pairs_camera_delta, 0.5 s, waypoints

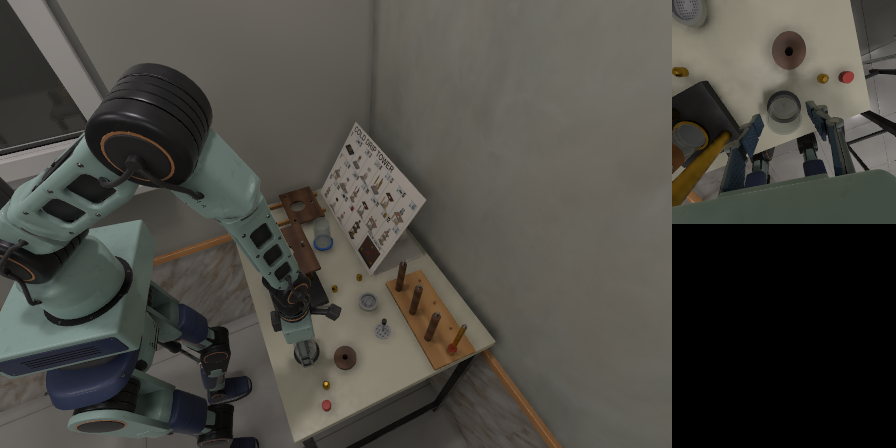R -77 292 812, 5 67 74, 23 72 -66, 76. Base. Camera 874, -4 -67 -74

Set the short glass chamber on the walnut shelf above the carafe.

position x=+0 y=+0 z=+0 grip=-33
